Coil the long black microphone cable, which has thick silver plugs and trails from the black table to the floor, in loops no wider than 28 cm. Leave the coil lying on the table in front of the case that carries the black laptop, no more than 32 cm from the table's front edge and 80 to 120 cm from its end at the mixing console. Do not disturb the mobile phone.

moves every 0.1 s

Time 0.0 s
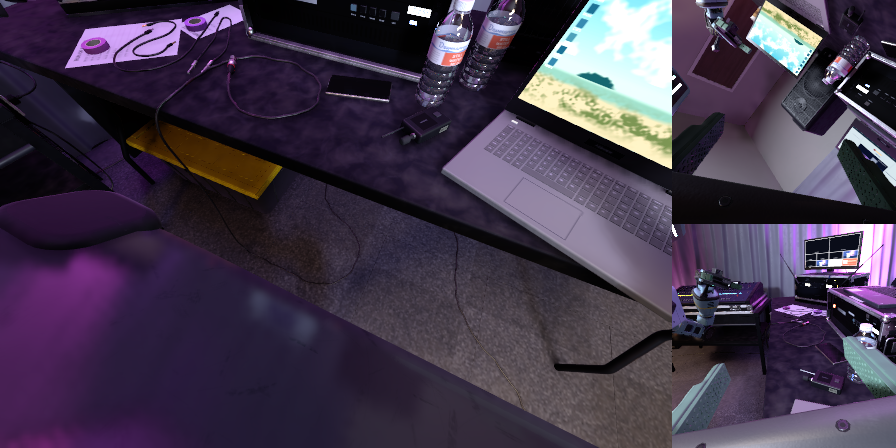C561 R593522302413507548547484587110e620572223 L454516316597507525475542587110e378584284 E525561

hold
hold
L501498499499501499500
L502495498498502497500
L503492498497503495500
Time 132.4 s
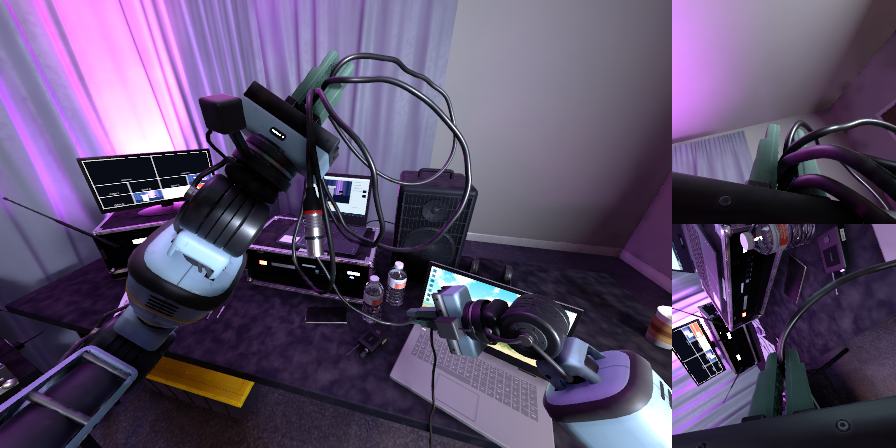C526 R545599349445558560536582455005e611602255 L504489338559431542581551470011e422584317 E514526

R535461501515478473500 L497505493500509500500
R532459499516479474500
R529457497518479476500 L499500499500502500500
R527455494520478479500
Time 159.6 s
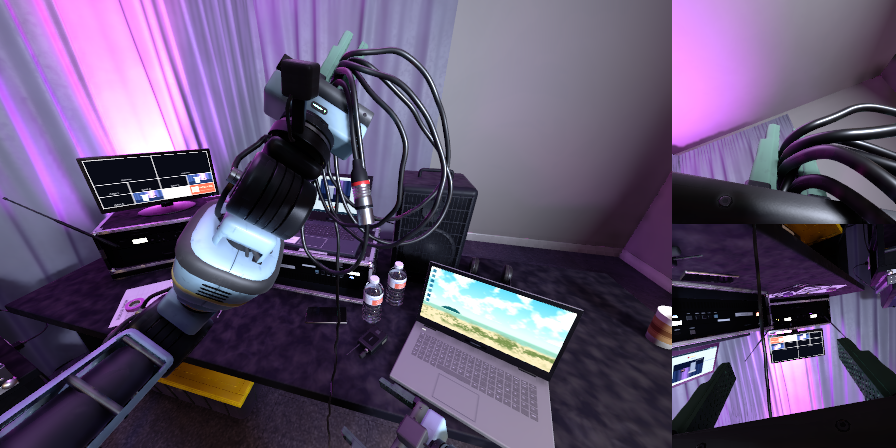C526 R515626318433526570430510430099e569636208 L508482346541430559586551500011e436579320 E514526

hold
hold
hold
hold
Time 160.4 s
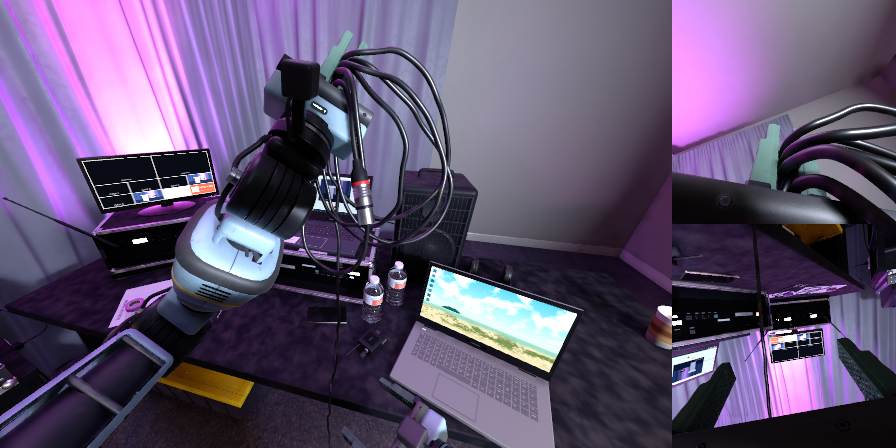C526 R515626318433526570430510430099e569636208 L508482346541430559586551500011e436579320 E514526

E500508
E500528
E500551
E500561
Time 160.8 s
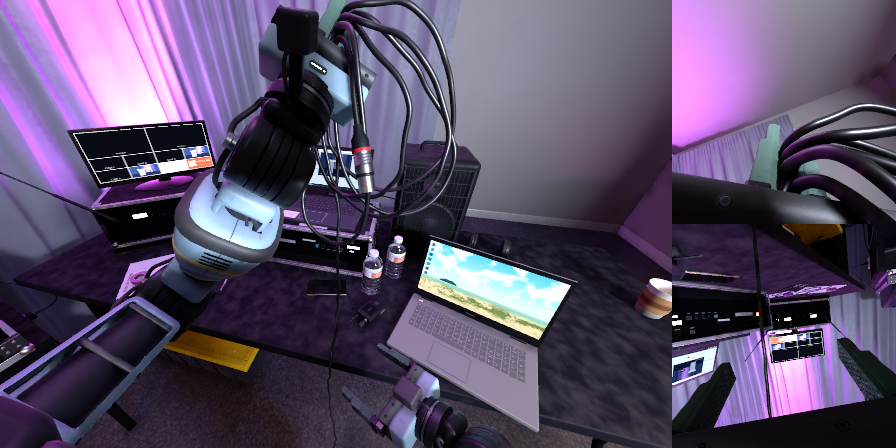C533 R515623319433526570430510430099e569633209 L508480347541430559586551500011e436576321 E514534

E500549
hold
hold
hold
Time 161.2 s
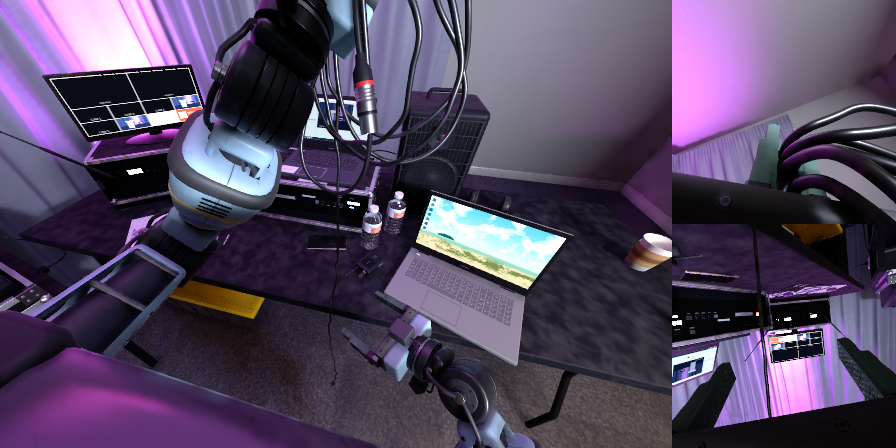C541 R515621320434526570430510430099e569631210 L508477348541430559586551500011e437574323 E514541

hold
hold
hold
hold
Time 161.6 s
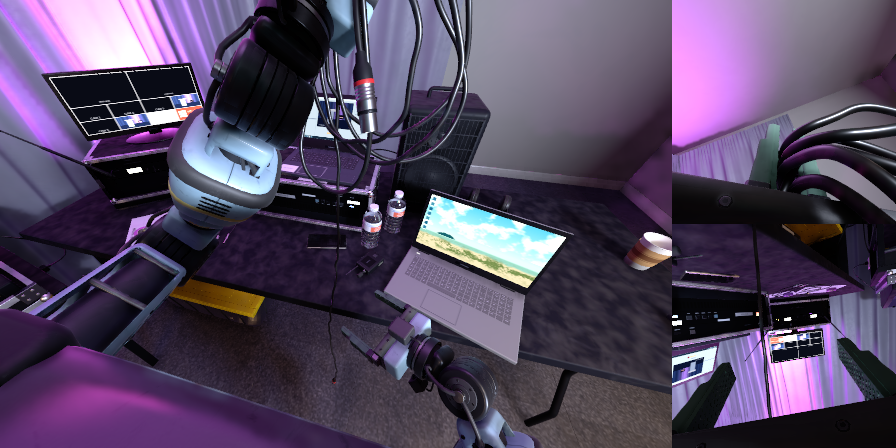C541 R515621320434526570430510430099e569631210 L508477348541430559586551500011e437574323 E514541

hold
hold
hold
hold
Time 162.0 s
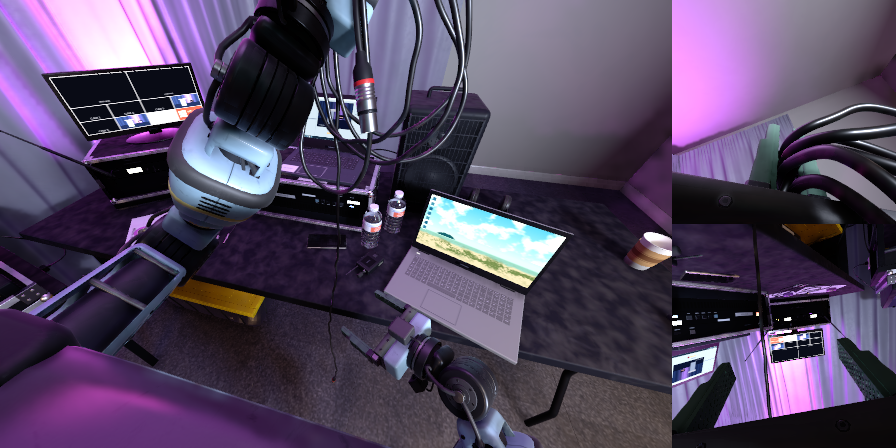C541 R515621320434526570430510430099e569631210 L508477348541430559586551500011e437574323 E514541

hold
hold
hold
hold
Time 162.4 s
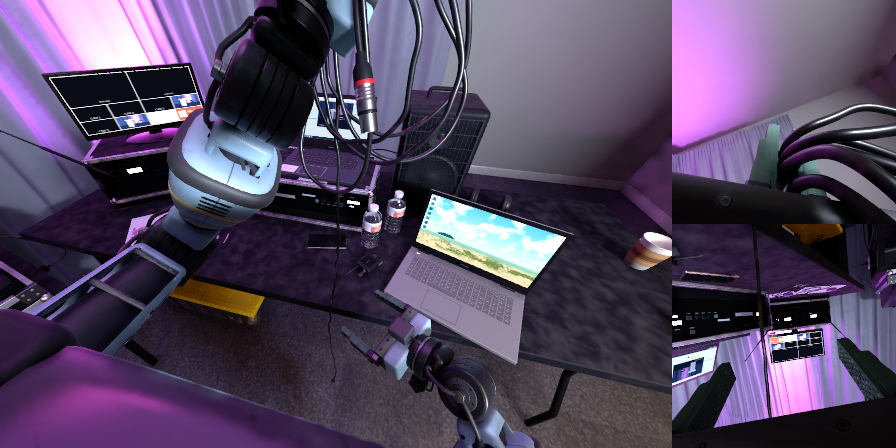C541 R515621320434526570430510430099e569631210 L508477348541430559586551500011e437574323 E514541

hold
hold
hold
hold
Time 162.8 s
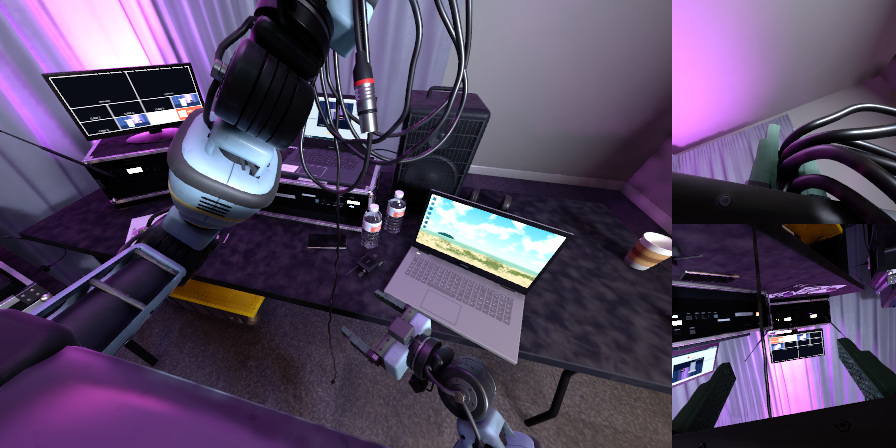C541 R515621320434526570430510430099e569631210 L508477348541430559586551500011e437574323 E514541

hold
E500495
E500476
E500453
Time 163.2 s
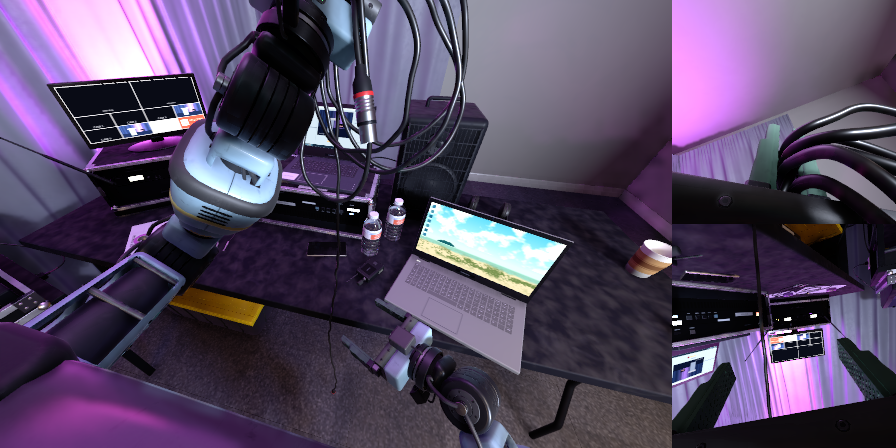C538 R515622319434526570430510430099e569632209 L508478347541430559586551500011e437575322 E514538

E500439
E500447
hold
hold
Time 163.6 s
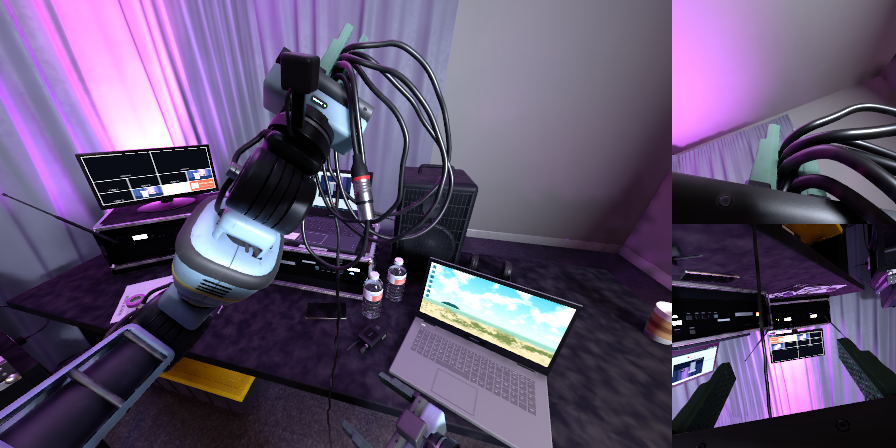C526 R515626318433526570430510430099e569636208 L508482346541430559586551500011e436579321 E514526

hold
hold
hold
hold
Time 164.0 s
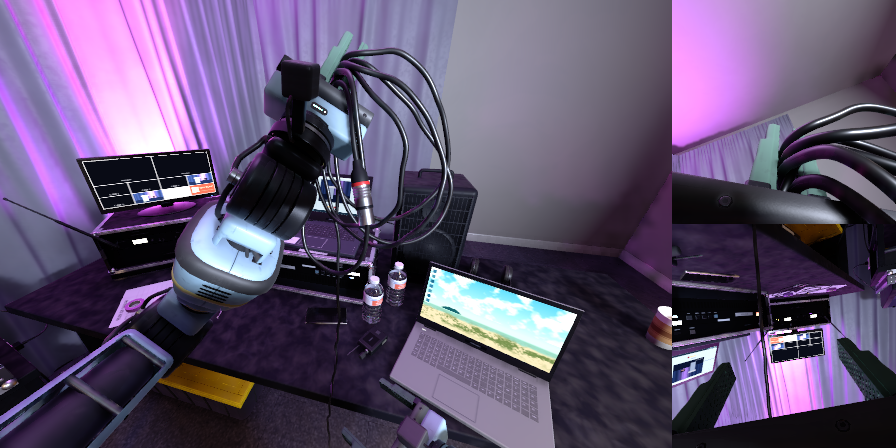C525 R515626318433526570430510430099e569636208 L508482346541430559586551500011e436579320 E514526

hold
hold
hold
hold
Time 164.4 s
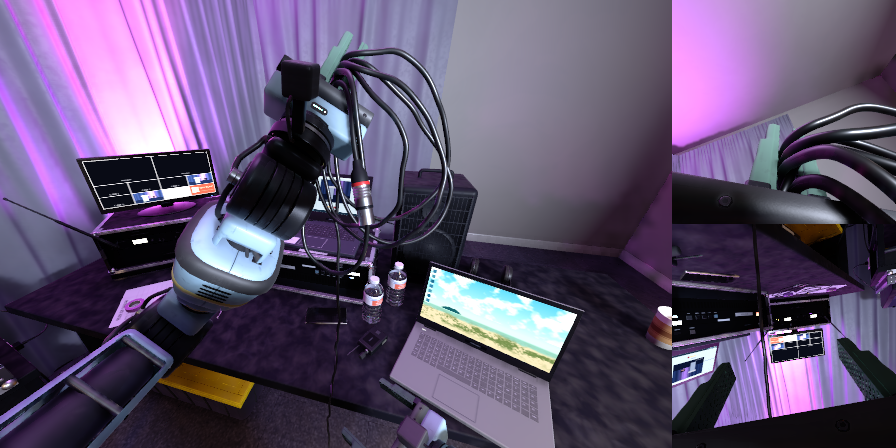C525 R515626318433526570430510430099e569636208 L508482346541430559586551500011e436579320 E514526

hold
hold
R492498519497504497488
R483496538495507494477
